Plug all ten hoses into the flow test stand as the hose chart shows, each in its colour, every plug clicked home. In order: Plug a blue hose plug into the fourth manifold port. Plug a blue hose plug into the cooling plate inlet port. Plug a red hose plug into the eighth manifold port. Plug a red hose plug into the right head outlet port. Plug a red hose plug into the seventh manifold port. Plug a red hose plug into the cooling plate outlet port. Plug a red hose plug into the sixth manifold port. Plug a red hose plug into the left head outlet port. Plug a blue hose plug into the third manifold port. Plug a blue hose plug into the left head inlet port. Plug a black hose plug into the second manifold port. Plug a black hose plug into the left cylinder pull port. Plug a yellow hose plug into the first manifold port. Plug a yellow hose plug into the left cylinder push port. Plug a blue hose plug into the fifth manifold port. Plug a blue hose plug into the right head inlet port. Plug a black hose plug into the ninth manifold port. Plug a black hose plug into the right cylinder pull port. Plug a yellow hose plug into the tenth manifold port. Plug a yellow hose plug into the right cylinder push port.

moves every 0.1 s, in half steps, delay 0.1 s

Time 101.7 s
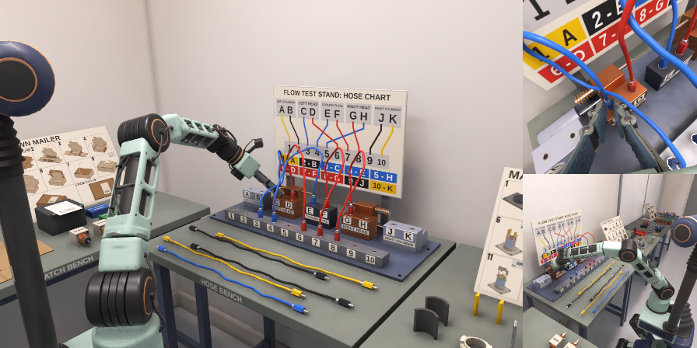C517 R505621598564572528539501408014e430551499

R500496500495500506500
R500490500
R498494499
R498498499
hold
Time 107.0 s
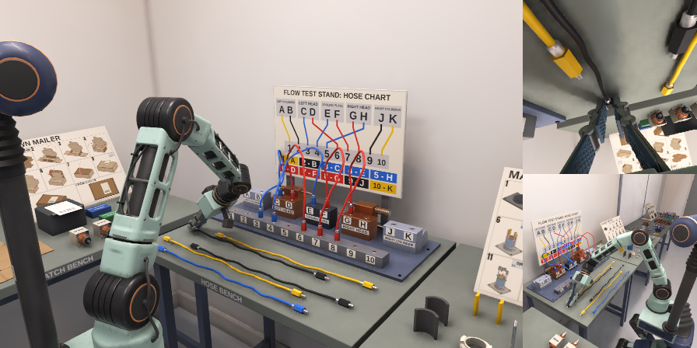C517 R440638574445567550433500426014e448538476

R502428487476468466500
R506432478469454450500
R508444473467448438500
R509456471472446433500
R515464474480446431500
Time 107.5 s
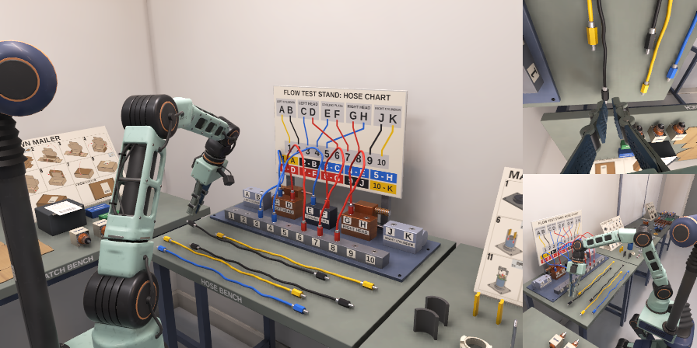C517 R441621569468594513466501406001e436537478

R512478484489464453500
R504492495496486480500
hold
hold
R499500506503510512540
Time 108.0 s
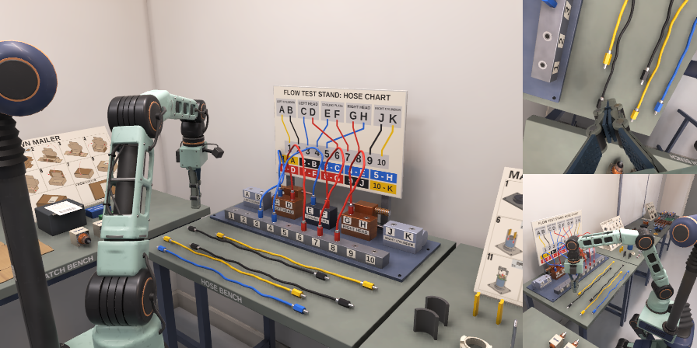C517 R443617566494600502487501401000e432537479

R497502512504522529540
R496504518509532542540
R492506521516538550537
R491510520522540552500
R488514521525542554500
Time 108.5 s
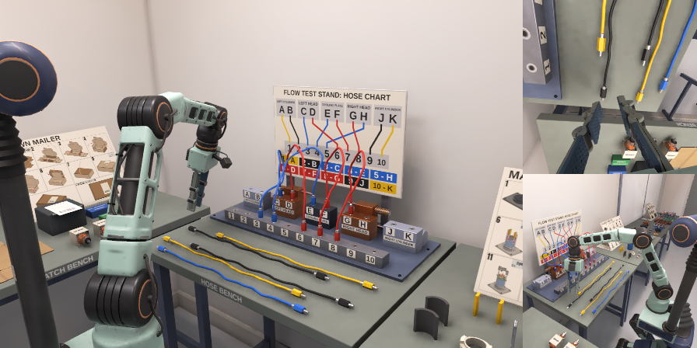C517 R442618570468594513465501406037e438537478

R490520517526540548500
R491526514524534538500
R497530507517524524500
R499534502511514514500
R500522500506506505500
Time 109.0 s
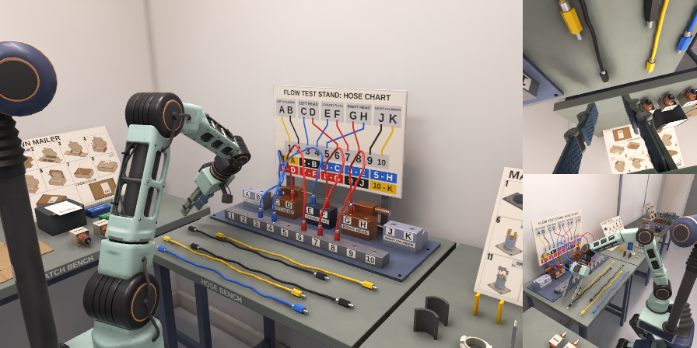C517 R440624574445570545436500423047e444535472

R500508500502502501500
hold
hold
R499522497500498500476
R500540496
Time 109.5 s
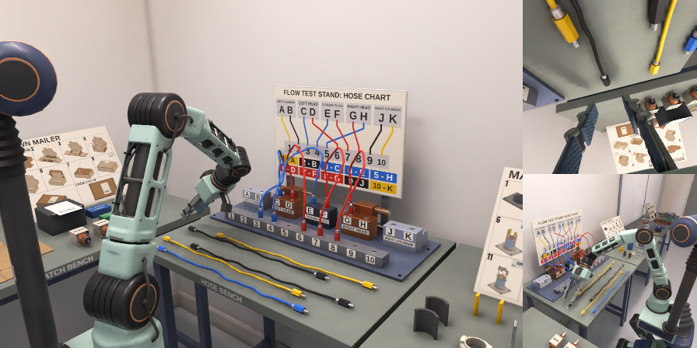C517 R440627574444567549434500425047e445535472

R499544497
R499536497
R499530497
R500522500
R500512500
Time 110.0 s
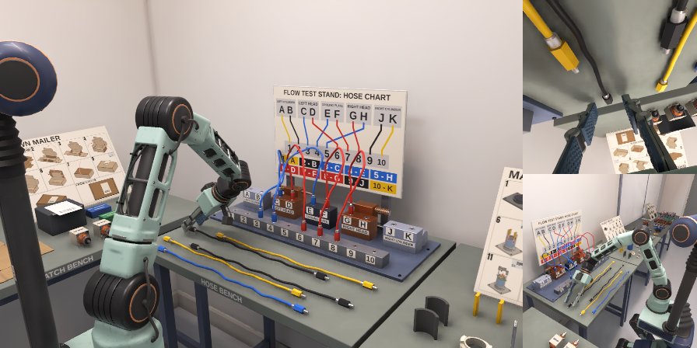C517 R440637573444567548435500424043e448538476

R500506500
hold
hold
R500500500500498500477
hold
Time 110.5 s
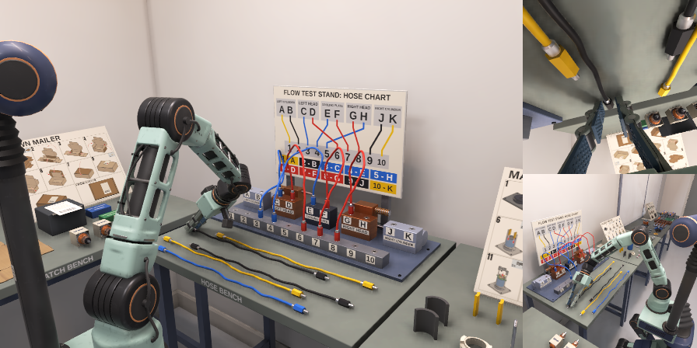C517 R439639573443567548435500424023e448538477

R502500501500500500500
hold
hold
hold
hold
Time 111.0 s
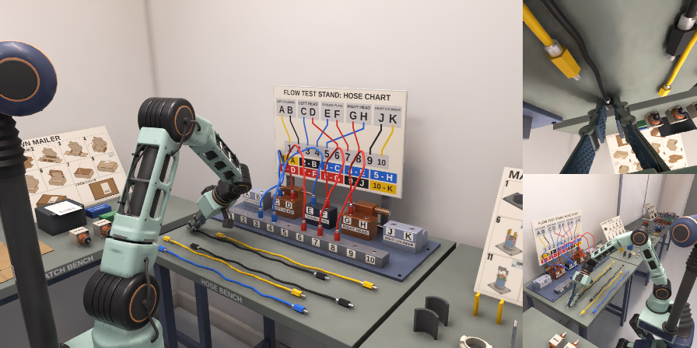C517 R440639574443567548435500424014e448538477

hold
R503472499496494494500
R504444500489486486500
R507432499479472470500
R517434497471458453500
R523444493470452442500
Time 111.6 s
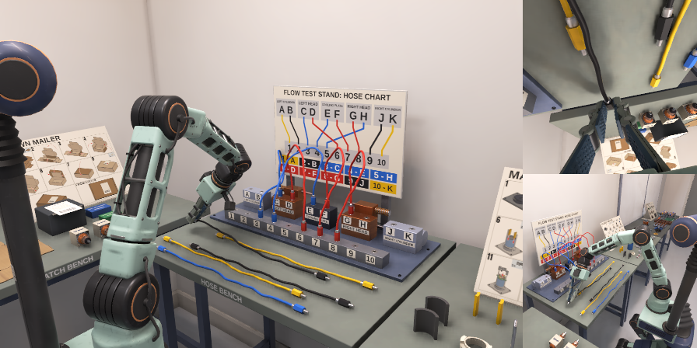C517 R440629573447577536445501417014e444537476

R524456491473450436500
R527464491479450432500
R532468493485448429500
R543474498494446429500
R558480508500448429500
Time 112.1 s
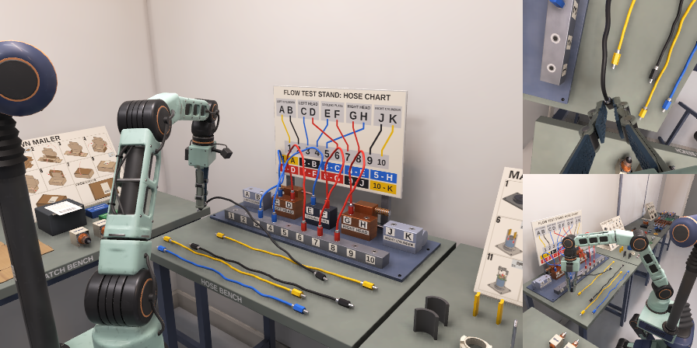C517 R448617571495600501489501401014e434540484

R583488522507450430500
R597500533510452436500
R595516534514458447500
R578528531516464457500
R551534522513472468500
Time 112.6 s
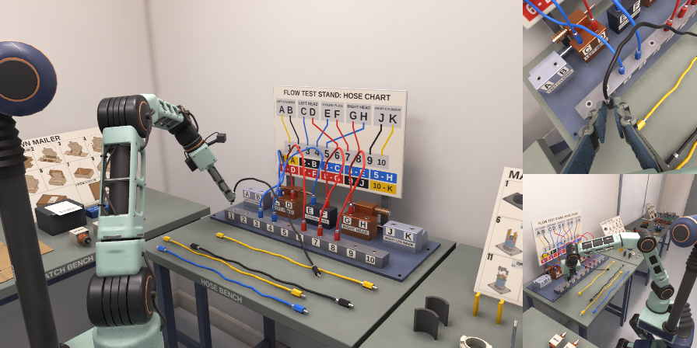C517 R472616577552583520536500407014e426536478

R532536513509480480500
R513526506505490489500
hold
hold
hold
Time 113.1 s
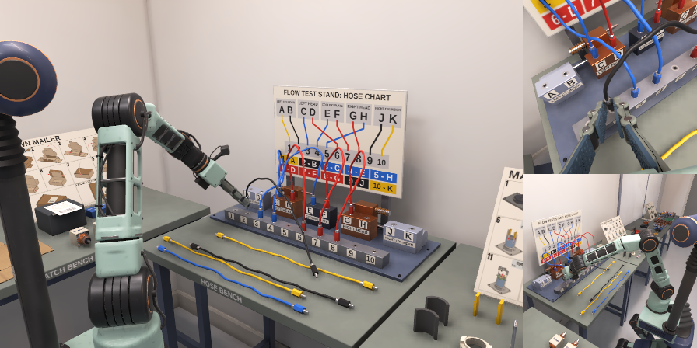C517 R478622580559574532547500412014e424536477

hold
hold
hold
hold
R500506500501500498500
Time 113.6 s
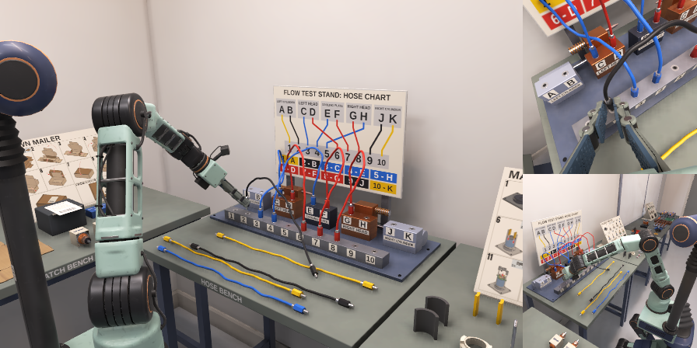C517 R478622580559574531547500412014e424536477

R499512502502500496500
R499516502502500496500
R501518498
R501518498
R500518500
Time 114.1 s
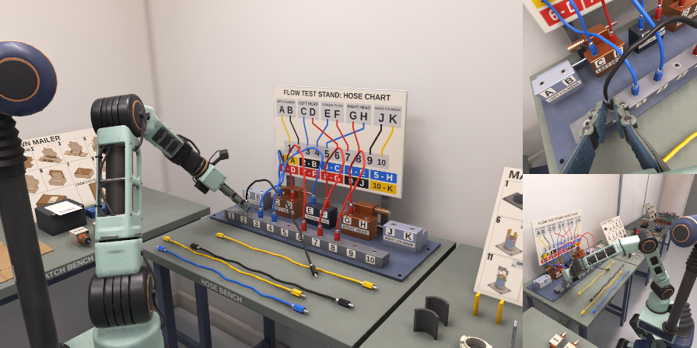C517 R478626580561573532547500412014e423537479

R498524499
R500536500
R499538502
R499540502
R498534499
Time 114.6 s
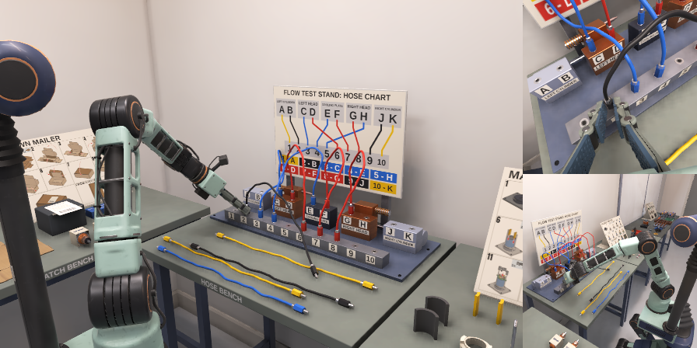C517 R478629580562571533547500412014e422538481

R498532499
R498518499
R497506501
R498496499
R498490499
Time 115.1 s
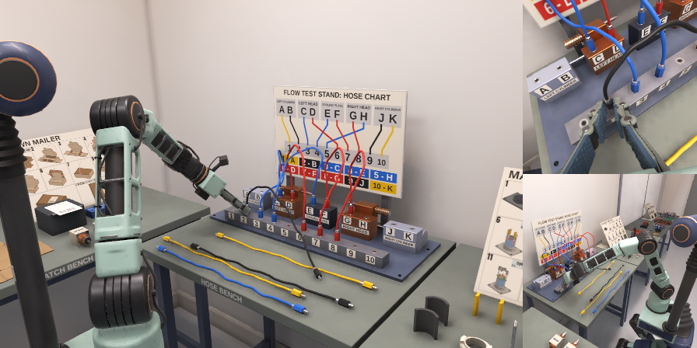C517 R478629580562572533547500412014e422538480

R498494499
R497498501
hold
hold
hold
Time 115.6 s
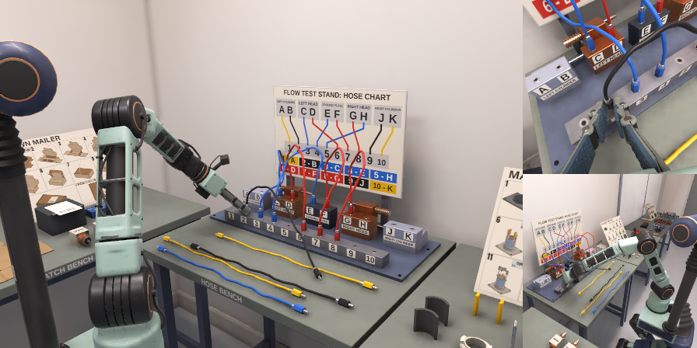C517 R478629580561573532547500412014e423538480

hold
R498498499502498501510
R498498499502498501508
R498500499500500500500
hold
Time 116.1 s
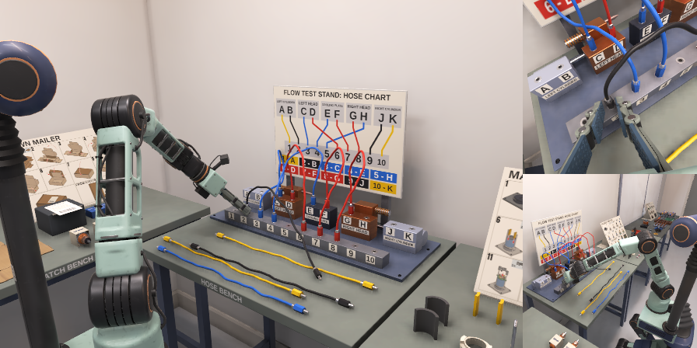C517 R478628580560573533548501412022e423537479

R493490492
R481468480499498502500
R482450454492488512524
R505446420482474525500
R530452404476466531500
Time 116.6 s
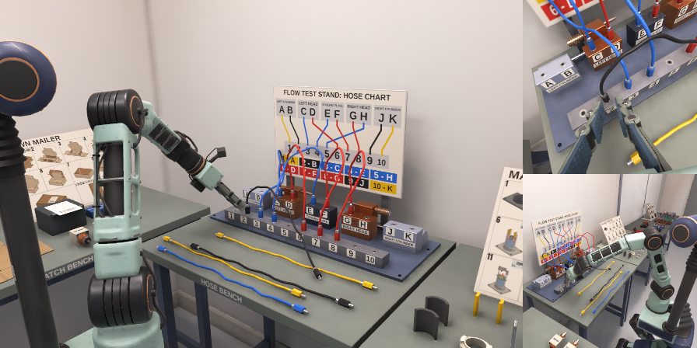C517 R475619570550580533556499417029e427531466

R541464409474464532500
R547476416469464532500
R558480410462460533500
R570482400458454533500
R577488395454450531500
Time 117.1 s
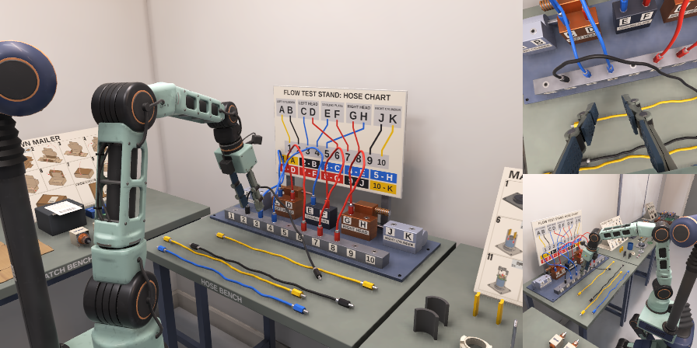C517 R488612547517596521580499440046e434528455

R582496393450450527500
R584506394448452522500
R587514395448454515500
R588524398448456511500
R587532402449458505500e543540554
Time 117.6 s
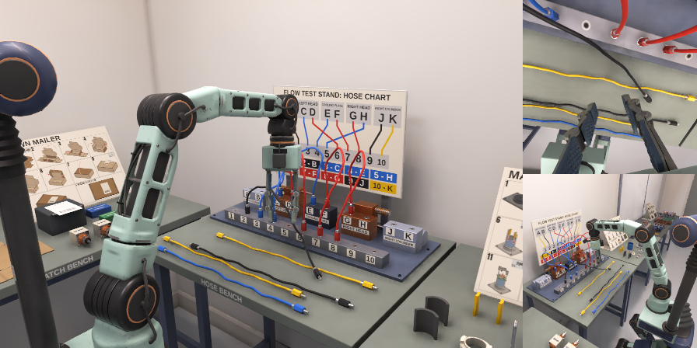C517 R510612519496598479599500483046e450536469

R577538413453462502500e530534545
R564542426457464497500
R544546450467472495500
R524544474476478495500
R511530490486488498500
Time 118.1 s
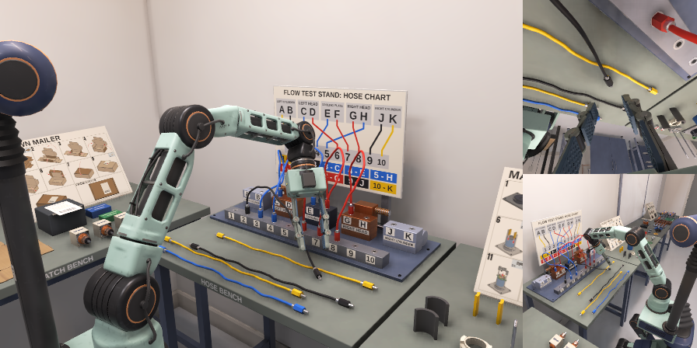C517 R526623500508583445599500515046e458543480

R504512497
hold
hold
R500520500496496498476
R499540502494492499500
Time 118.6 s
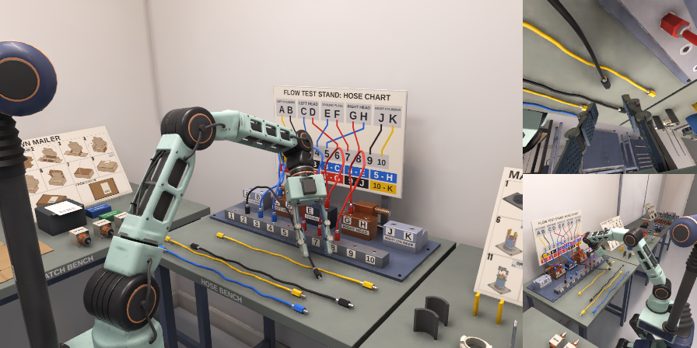C517 R527626499511581442598500519046e458545482

R500544504
R501536503
R500528500
R498522499
R500514500
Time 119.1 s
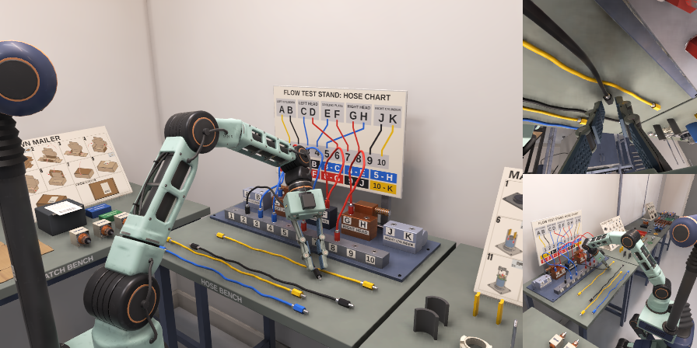C517 R527636500513579440598500522022e459547485

hold
hold
R500500500500500500477
hold
hold
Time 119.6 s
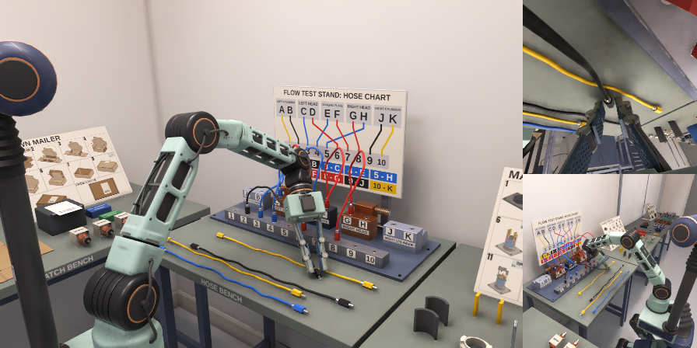C517 R527638500513579440598500522015e459548485

hold
hold
hold
hold
hold
R496474503504504500500
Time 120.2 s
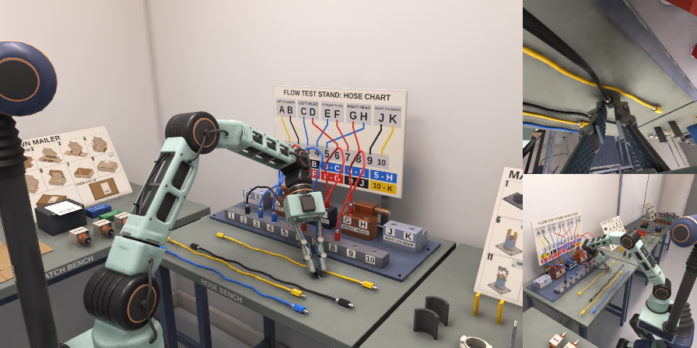C517 R527638500513579440598500522014e459548485

R488448507511508501500
R460436523521516503500
R432440541527524504500
R413450554530526503500
R403462560530526503500
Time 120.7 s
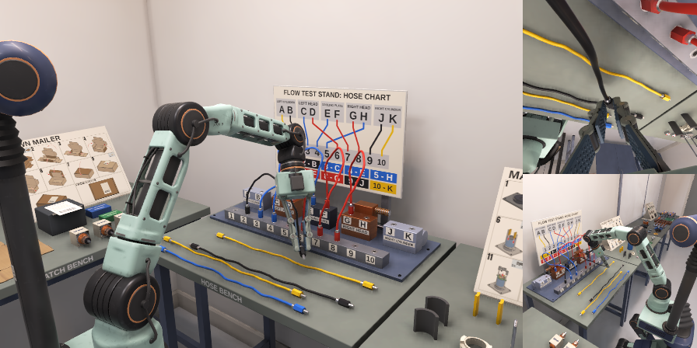C517 R516624507505589454600499508014e455541478

R398470565530528501500
R400474570530528501500
R406480577529526498500
R412484587529526496500
R421488596529524496500
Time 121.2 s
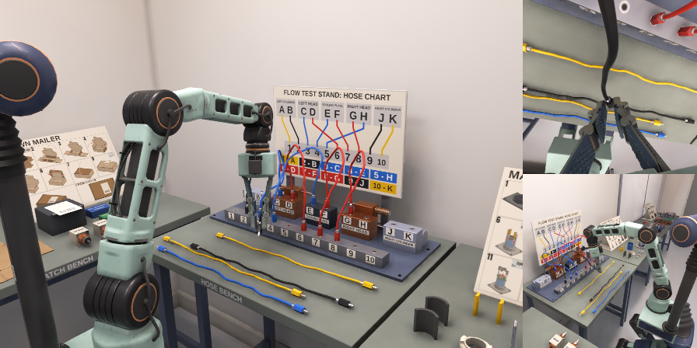C517 R489616526497598480598499482014e444534468

R431492604527522495500
R440496607525520494500
R445500611523520493500
R449500613523520493500
R452500615522518491500
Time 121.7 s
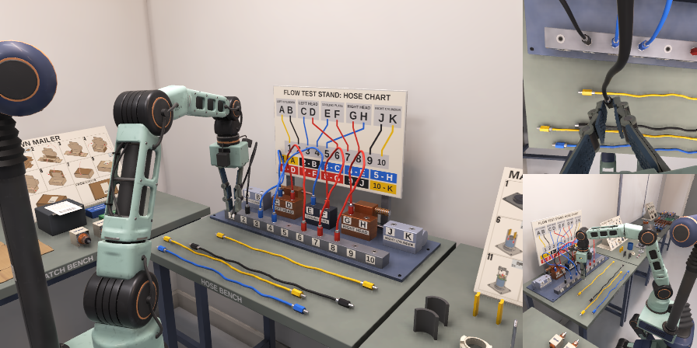C517 R471614555502600503592500462014e438534471

R460500616526520488500
R471502617530526483500e468518540
R499500619535534477500
R532498615540538472500
R564498603540542466500
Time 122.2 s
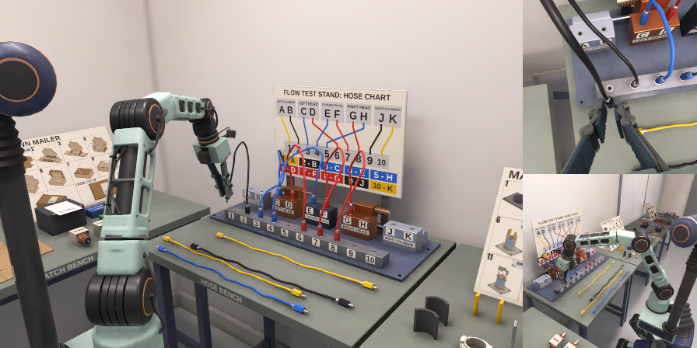C517 R467615590524593528576499436014e430541485

R582498588537540464500
R581498572528532469500
R575498558520524476500
R562500543512514484500
R546500529507506490500
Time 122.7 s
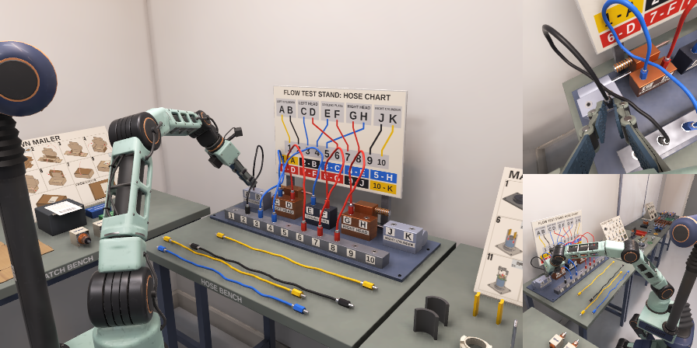C517 R486615609554576536556500417014e425552499

R529500514503502495500
hold
hold
hold
hold
R500504500
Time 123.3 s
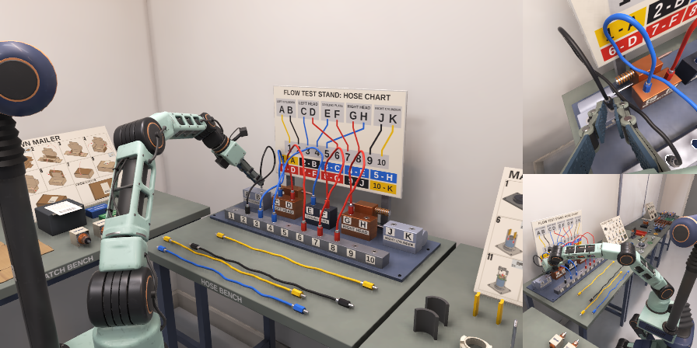C517 R489615611556574537555500416014e426554501

R499510502
R499516502
R500516500
R500514500
R500516500
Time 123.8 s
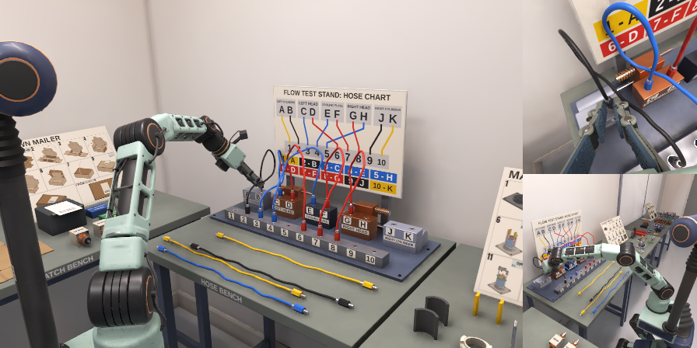C517 R489617611556575537555500416014e426554501

R500524500
R500536500
R500546500
R499554502
R499550502
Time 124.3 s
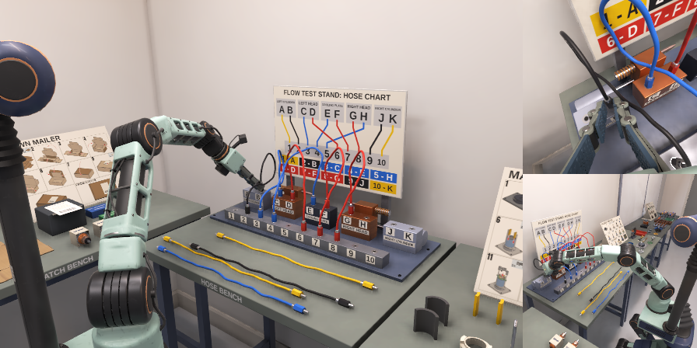C517 R489620611557573538555501417014e424554502

R499542502
R499526502
R499506502
R500496500
R500490500
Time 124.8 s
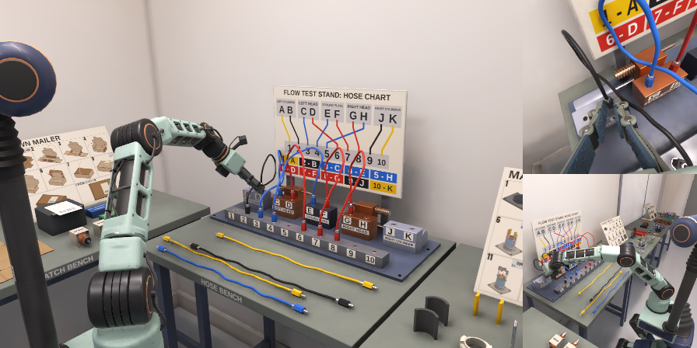C517 R489621611557573537555500416014e425555502

R498494499500500500500
R498498499
hold
hold
R498498499500500500510
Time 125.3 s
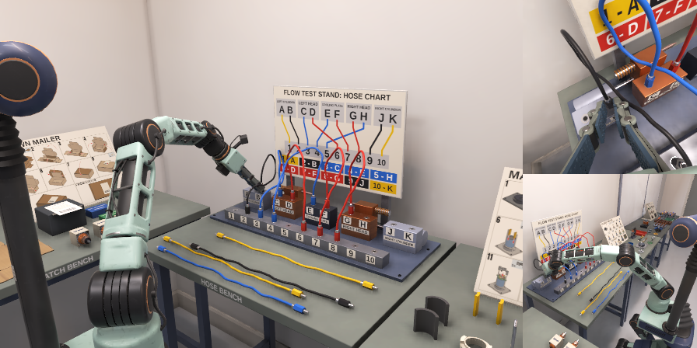C517 R489621611556574537555500416014e425555502

R498498499500500500508
hold
hold
R491492496
R477474487
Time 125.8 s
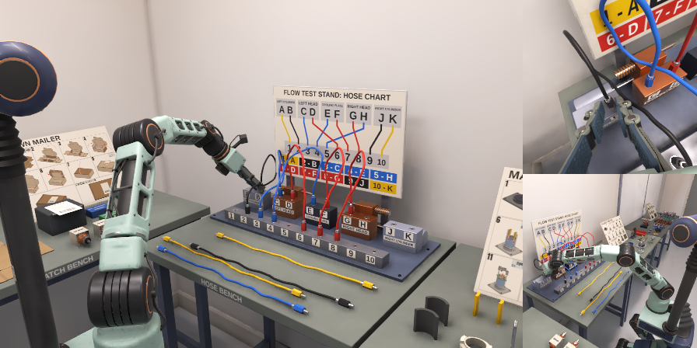C517 R489620611556574537555500416022e425554501

R457454475498504504500
R435444465493510510500
R416446462490518517500
R403450461486524524500
R397460456485530533524
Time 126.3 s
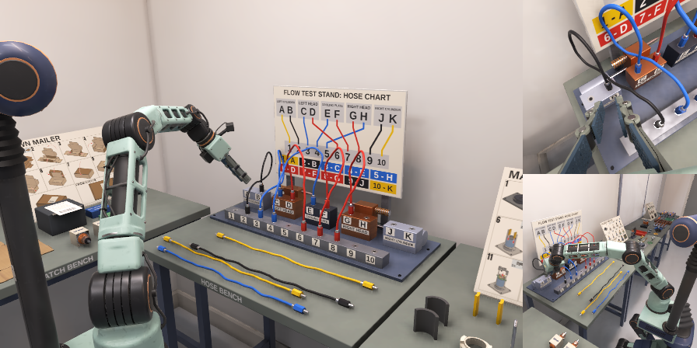C517 R475609604553579530549501413022e421550497

R393472449482538542500
R404488446483546554500
R419506442486550562500
R437518437491552565500
R447528435497554567500
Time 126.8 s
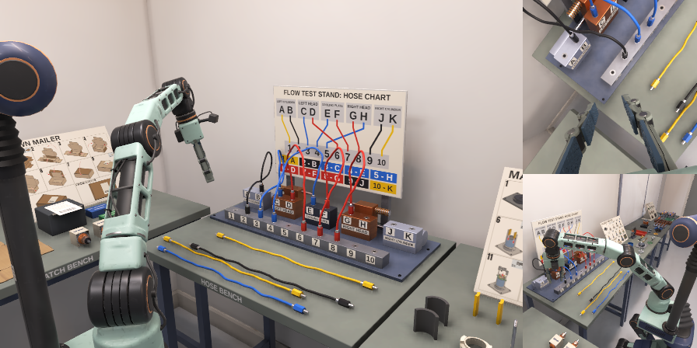C517 R449602590520598504514502401046e425555502

R454534434502552565500
R458534436509546560500
R458532436514542555500
R458534436516540550500
R454538434518540546500
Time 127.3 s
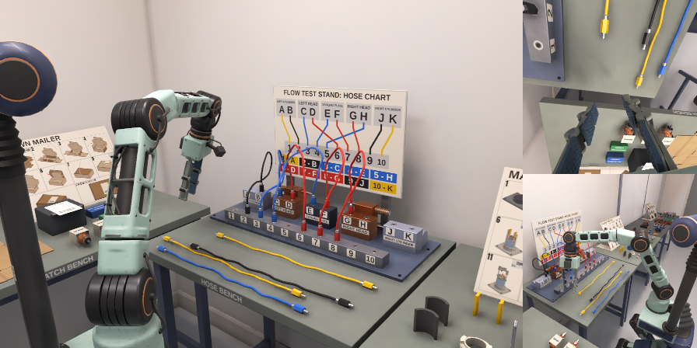C517 R434611571462591516464501407046e433535474

R455542437521538541500
R460546444522534537500
R471550458518528528500
R487548476512518517500
R496534489506508510500
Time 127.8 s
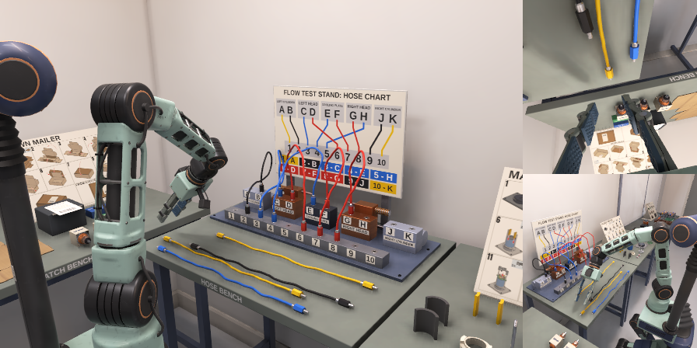C517 R425622557445570545437500422046e433529456

R500516496
hold
R500500500498500499500
hold
hold
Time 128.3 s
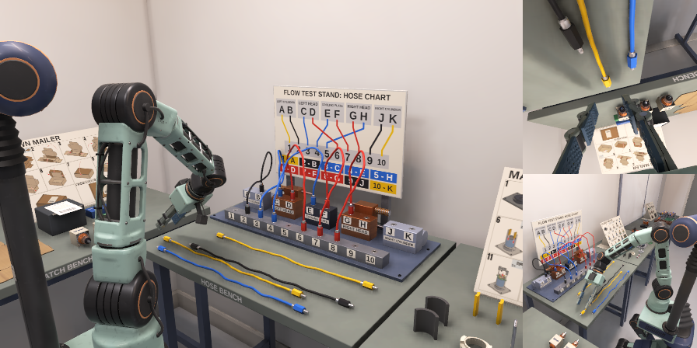C517 R424627556444567549434500425046e434529457

R496518498500502500476
R495538496
R497542496
R499536497
R500528500
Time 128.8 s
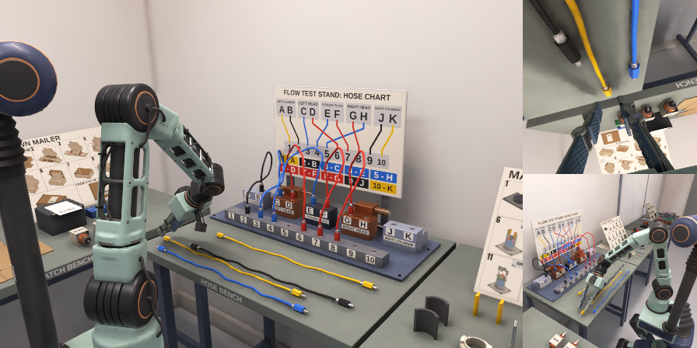C517 R424633555444567549434500425025e434530460

R500522500
R500514500
hold
hold
R500500500500500500477
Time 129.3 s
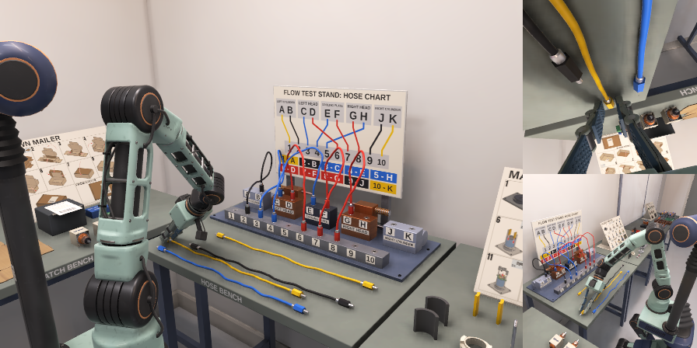C517 R424638555444567549433500425022e435531463

hold
hold
hold
hold
hold
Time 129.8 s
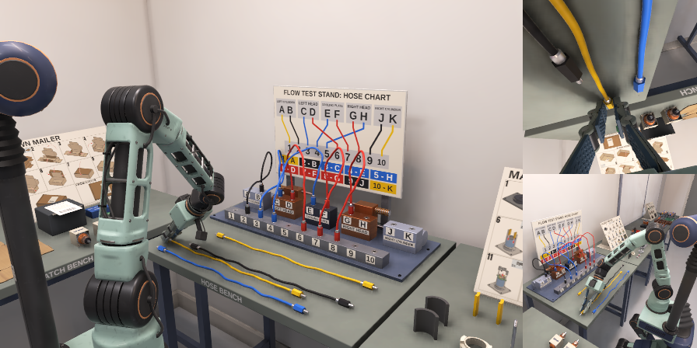C517 R424638555444567549433500425014e435531463

hold
hold
R500474500496494494500
R501446503489486486500
R506434507480474473500
R513436510471460458500
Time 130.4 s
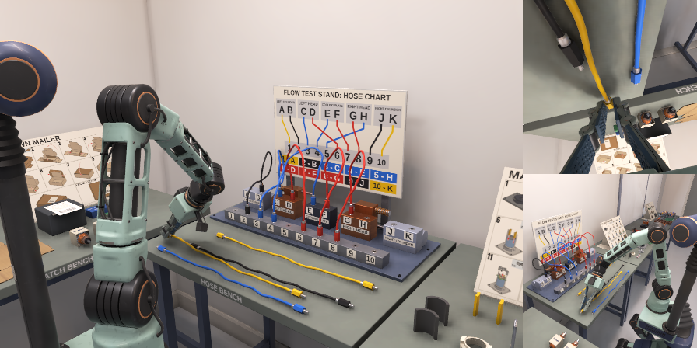C517 R424633555445571544437500422014e434530460

R517446510470454446500
R519456511474452439500e470514550
R522464515480450435500
R525468518483448432500
R539474530491448431500
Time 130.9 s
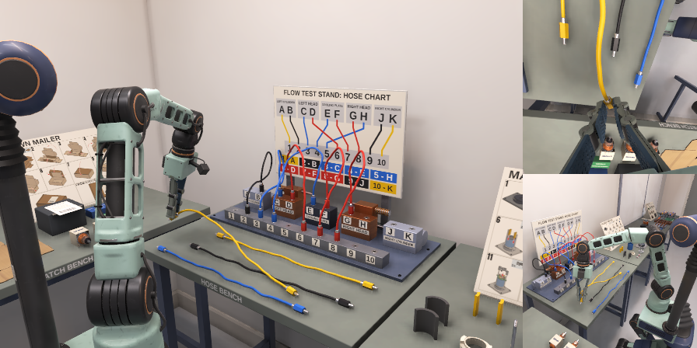C517 R428618558480598506476501403014e427532469

R556480546497448432500
R575488562502454439500
R588494575508460446500
R593502579510464456500
R591510579512468461500
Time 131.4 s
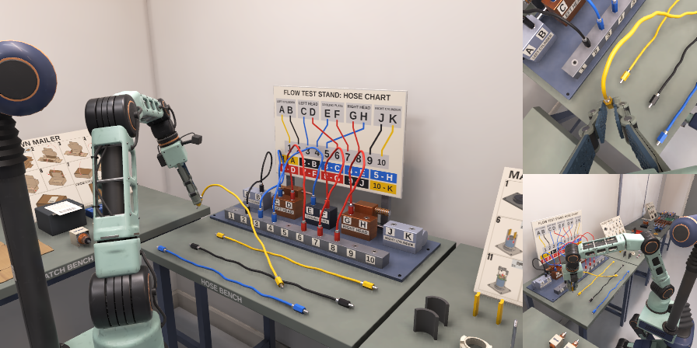C517 R448614574539592509524500403014e419538481

R580520569512472466500
R566528553512474470500
R549534537511478477500
R533534520509484482500
R514524509505490489500
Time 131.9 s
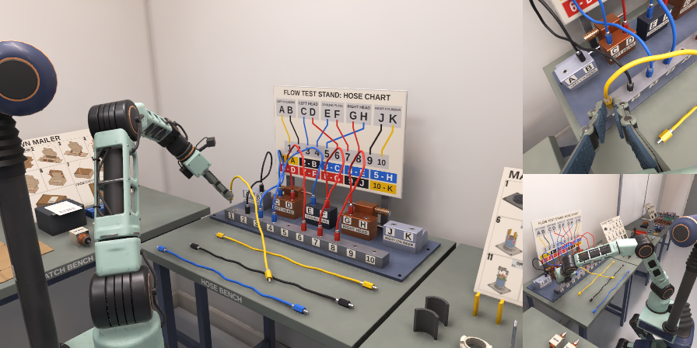C517 R465619588557578527543500410014e419541485

R504512502
hold
hold
hold
hold
